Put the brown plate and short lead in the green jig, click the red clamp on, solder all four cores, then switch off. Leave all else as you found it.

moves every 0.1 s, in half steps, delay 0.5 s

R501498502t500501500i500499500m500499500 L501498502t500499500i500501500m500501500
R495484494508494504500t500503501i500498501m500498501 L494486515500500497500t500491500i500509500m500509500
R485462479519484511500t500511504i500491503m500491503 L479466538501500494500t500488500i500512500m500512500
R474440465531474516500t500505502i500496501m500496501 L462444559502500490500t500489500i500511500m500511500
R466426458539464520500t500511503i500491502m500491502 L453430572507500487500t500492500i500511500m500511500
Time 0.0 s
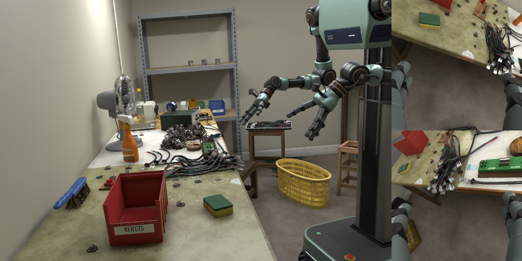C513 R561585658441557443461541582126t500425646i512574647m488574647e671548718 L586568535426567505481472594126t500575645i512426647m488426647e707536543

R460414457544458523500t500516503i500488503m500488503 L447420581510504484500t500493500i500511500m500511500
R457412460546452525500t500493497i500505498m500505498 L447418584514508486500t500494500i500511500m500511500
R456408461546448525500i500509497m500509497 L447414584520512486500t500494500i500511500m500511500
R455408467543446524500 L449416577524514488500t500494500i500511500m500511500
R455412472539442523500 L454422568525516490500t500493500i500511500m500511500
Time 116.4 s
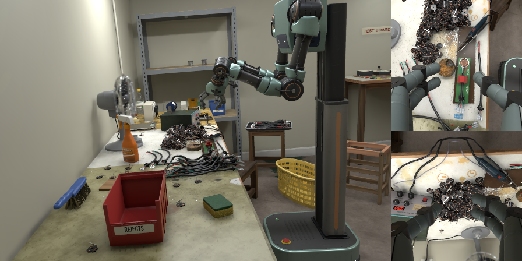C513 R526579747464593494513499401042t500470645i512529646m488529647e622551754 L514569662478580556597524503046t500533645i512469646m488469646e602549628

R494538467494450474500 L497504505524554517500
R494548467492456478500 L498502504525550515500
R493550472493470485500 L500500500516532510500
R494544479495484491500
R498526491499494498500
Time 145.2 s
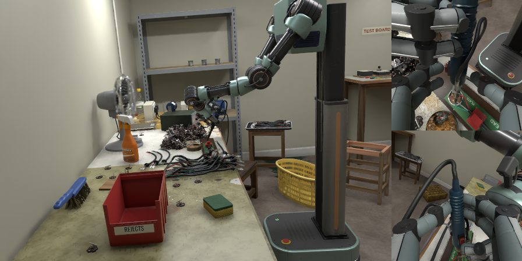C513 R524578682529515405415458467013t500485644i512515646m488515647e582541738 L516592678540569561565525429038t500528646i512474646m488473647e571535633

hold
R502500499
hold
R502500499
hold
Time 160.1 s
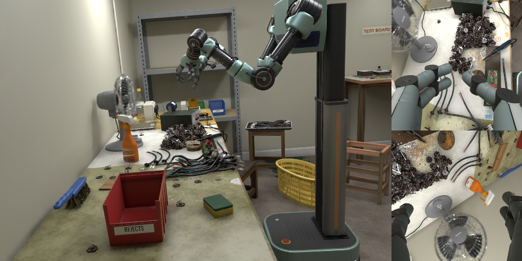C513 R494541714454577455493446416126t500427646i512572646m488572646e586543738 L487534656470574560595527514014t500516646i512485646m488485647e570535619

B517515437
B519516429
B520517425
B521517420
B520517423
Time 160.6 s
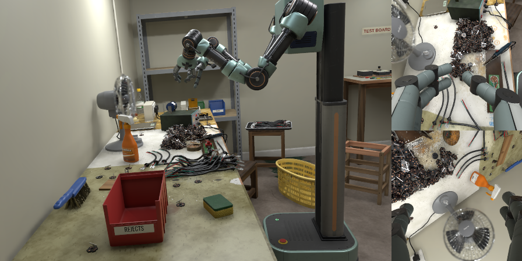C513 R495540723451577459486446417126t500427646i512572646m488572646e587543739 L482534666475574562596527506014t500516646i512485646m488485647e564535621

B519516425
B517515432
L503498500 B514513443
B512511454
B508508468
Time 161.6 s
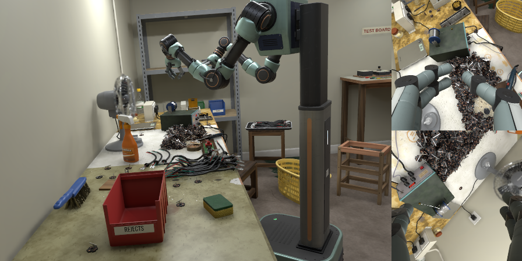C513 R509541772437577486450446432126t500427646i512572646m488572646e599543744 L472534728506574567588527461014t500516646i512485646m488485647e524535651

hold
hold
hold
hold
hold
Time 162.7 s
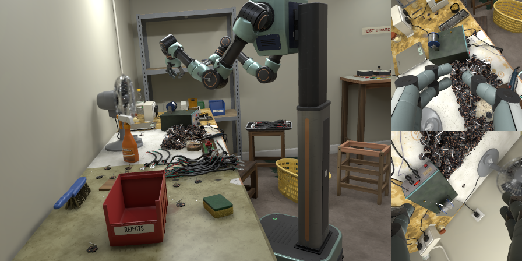C513 R510541775437577487448446433126t500427646i512572646m488572646e600543745 L472534730508574567587527460014t500516646i512485646m488485647e522535654

R504550499e503546500 L504552499e503546500
R502544499e498544501 L504546499e501544502
R502538499e497542503 L502540499e498542501
R502540499e498542501 L502540499e497542503
R502544499e498544501 L502542499e498544501
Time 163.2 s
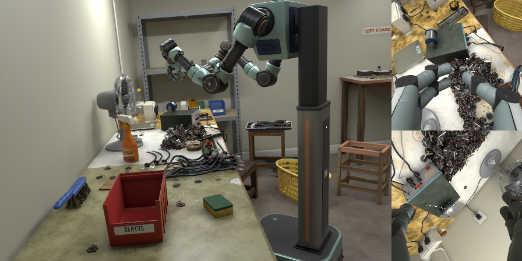C513 R510547774437577487448446434126t500427646i512572646m488572646e600549744 L472541730508574567587527460014t500516646i512485646m488485647e522541653

R502544499e498544501 L502542499e498542501
R502540499e497542503 L502540499e498542501
R503540500e497542503 L502540499e498542501
R502542499e497544503 L503542500e498544501
R502544499e498544501 L503544500e498544501
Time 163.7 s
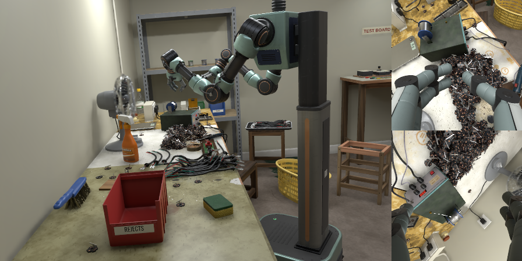C513 R510560774437577487448446434126t500427646i512572646m488572646e600560744 L472553730508574567587527460014t500516646i512485646m488485647e523553653

R502542499e498544501 L502544499e498544501
R503542500e500544503 L502542499e498544501
R502540499e498544501 L502540499e498542501
R502540499e498542501 L502538499e498542501
R502542499e498544501 L503542497e498542501
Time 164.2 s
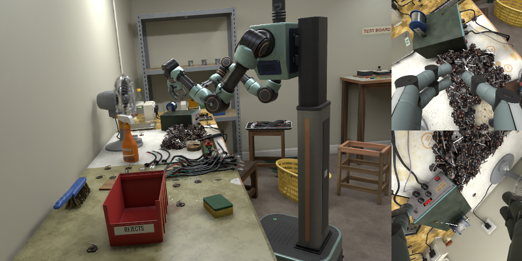C513 R510571775437577487448446433126t500427646i512572646m488572646e600572744 L472565730508574567587527460014t500516646i512485646m488485647e523564653

R502538499e497542503 L502538499e497540503
R502528499e494538505 L502528499e494538505
R502516499e494526505 L502516499e495524504
hold
hold
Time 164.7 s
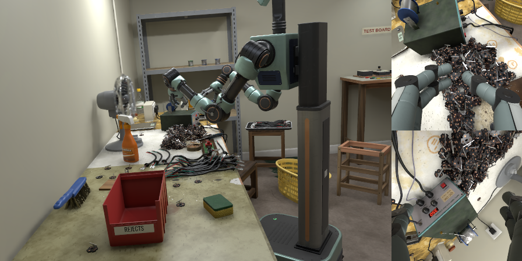C513 R510583774437576487448446434126t500427646i512572646m488572646e600583744 L472576730508574567587527460014t500516646i512485646m488485647e523576653

R484504493489504496500 L494502525501484494500
R460510486478508492500 L484508554501468486500
R437512476463512486500 L473510581505454478500
R429514470458514483500 L468510590509448472500
R431524476463512486500 L468504598512444470500
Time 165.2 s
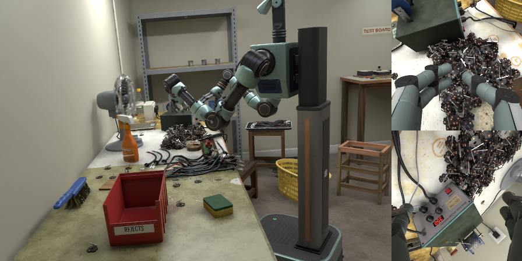C513 R510589775437577487448446433126t500427646i512572646m488572646e599591745 L472583730508574567587527460014t500516646i512485646m488485647e522584654

R439536488477508490500 L468496600515442465500
R452542498488504494500 L466486604520440461500
R466534502 L465480600521442460500
R483520504 L467478593524448460500
L469478589526452459500
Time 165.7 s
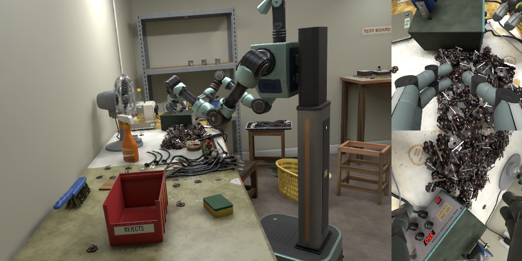C513 R499592770443578474439438451126t500427646i512572646m488572646e590586746 L467585745499572570598514487014t500517646i512485646m488485647e525581664

L475490577524460463500
L479502566522468467500
L484520544517478476500
L490528523510486487500
L498522507
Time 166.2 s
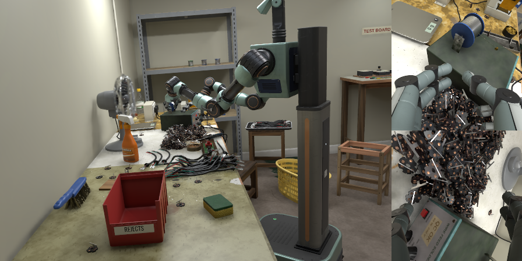C513 R487601769445577467434436461126t500427646i512572646m488572646e583580748 L458582771486563577591478535014t500517646i512485646m488485647e524570678

L502506499502498499500
hold
L502500499
hold
hold
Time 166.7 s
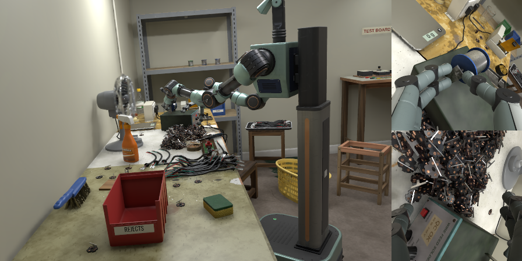C513 R487601769445577467434436461126t500427646i512572646m488572646e583581748 L452584786481555581571451550014t500517646i512485646m488485647e520561683

hold
hold
hold
R502496499498500501500
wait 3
R490516503 L500516500
R479530506502502499500 L500530500
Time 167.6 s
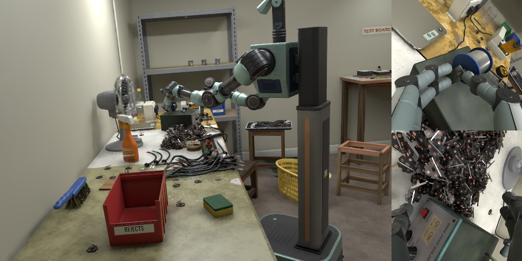C513 R487601769445577467434436460126t500427646i512572646m488572646e583581748 L452585786481554582571450550014t500517645i512485646m488485647e520561683

R475528507 L500540500
R478516505 L501548502496500498500
R482508507 L503556503
R483504508 L507562505t500495500
R483504511 L508568507
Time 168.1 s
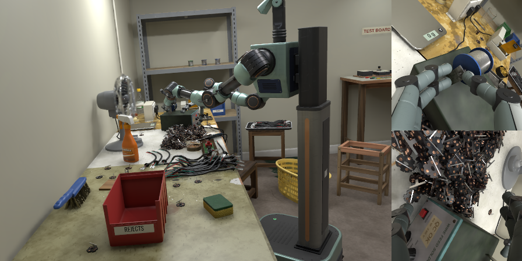C513 R486602769445577467434436461126t500427646i512572646m488572646e583580748 L452585786480554582571450550015t500517645i512485646m488485647e520561683

R483504511 L509572508t500491499
R482504512 L509572508t500490499
R479504512t500501500 Lt500488498
R477504513 Lt500486498
R477504516t500504501 Lt500485498
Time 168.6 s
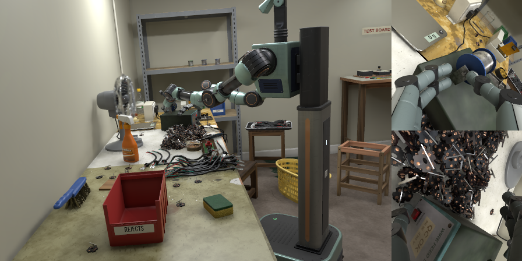C513 R482605770445577468434436461126t500427646i512572646m488572646e580577749 L451586785480550584571448548020t500523646i512485646m488485647e519560682

R477506516501498504500t500507502 Lt500484498
R475506517t500509503 Lt500484497
Rt500511504 Lt500483496
Rt500513505
Rt500515506 Lt500483496
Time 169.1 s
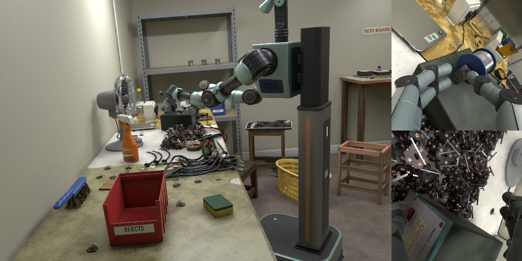C513 R479605770446578468432437462126t500421643i512572646m488572646e578574751 L451587785480549585571447547020t500523646i512485646m488485647e519560682

R487502516t500516507
R503502510t500517507 Lt500483495
R524498504t500518507 L505570509t500482495
R539484497t500516505 L505546509
R543472493t500511503 L505520509t500482495
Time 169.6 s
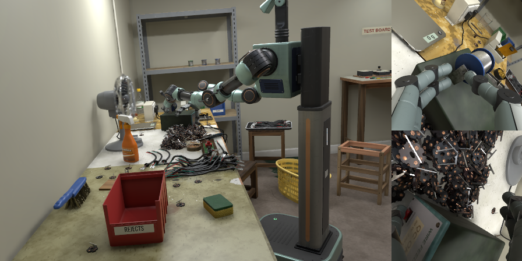C513 R478605770446578468431437464126t500420642i512572646m488572646e576572752 L451586785480549585571448547018t500520647i512485646m488485647e519560682

R530480496t500498499 L503516507
Rt500490497
Rt500489497
R498500501 Lt500491496
R501498502t500495499i500502500m500502500 L496520498t500494496i500497500m500497500
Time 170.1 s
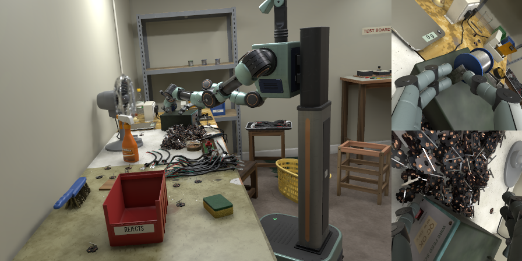C513 R484602769444577468433436462118t500437649i512572646m488572646e581578749 L452586786481551584571448547014t500517646i512485646m488485647e519561682

R513484497t500497499 L498498494t500504498i500489500m500489500
R527468491 L504472486496500498500t500514499i500482500m500483500
R544450485500500503500 L519438472497500497500t500517499m500485500
R558438479498498507500 L532410456501502494500t500516500i500491500
R568432479498500510500 L539414450501502494500t500510501
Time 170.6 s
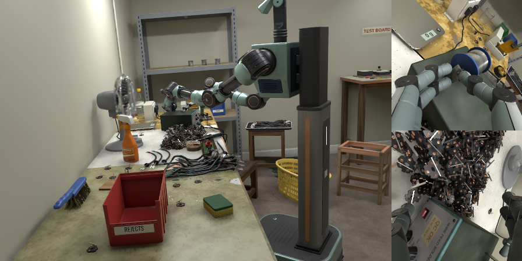C513 R487600769445577468434436461126t500427646i512572646m488572646e583580748 L453585787481553583571449549010t500512645i512485646m488485647e520560683

R567430482498500510500 L536426453502504493500t500505502
R559440483496500508500 L530444461502504493500
R551446484496500508500 L522454467501504494500
R544454485496500508500 L515474477499502496500
R538462487495500507500 L508490491
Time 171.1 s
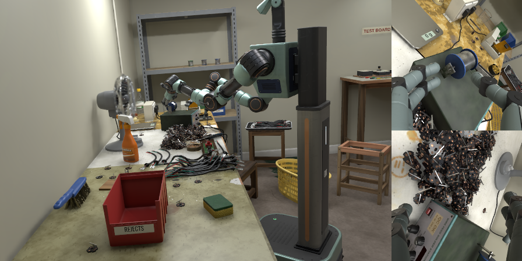C513 R497590766442575467436434462126t500425645i512574646m488574646e587584746 L456573780483555582569448549046t500530644i512468646m488468647e522564682

R524478491
R509492498498498501500
hold
hold
hold
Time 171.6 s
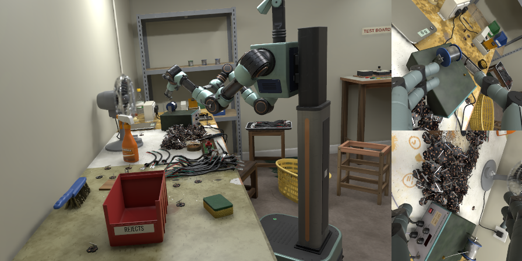C513 R510575762436569466441428464126t500425645i512574646m488574646e595588748 L462562772488555582568444548050t500534646i512467646m488467647e524567680

hold
hold
hold
hold
hold
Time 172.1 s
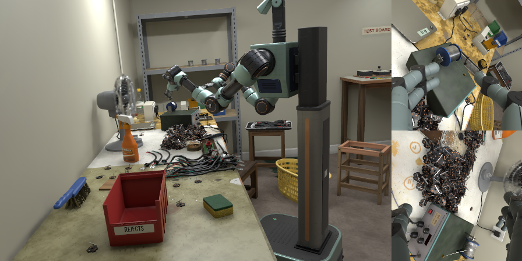C513 R512574762436568464442427464126t500425645i512574646m488574646e597589749 L462562772488555582568444548049t500534646i512467646m488467647e524567680

hold
hold
hold
hold
hold
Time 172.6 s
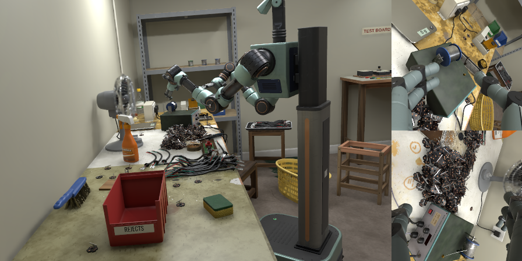C513 R512574762436568465442427464126t500425645i512574646m488574646e597589749 L462562772488555582568444548049t500534646i512467646m488467647e524567680

hold
hold
hold
hold
hold
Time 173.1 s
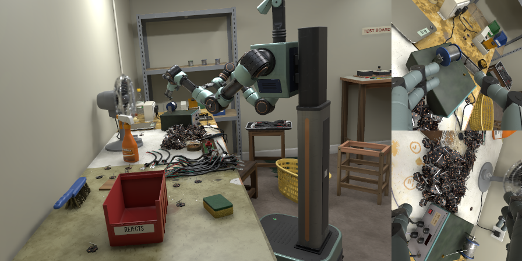C513 R512574762436568465442427464126t500425645i512574646m488574646e597589749 L462562772488555582568444548049t500534646i512467646m488467647e524567680

done
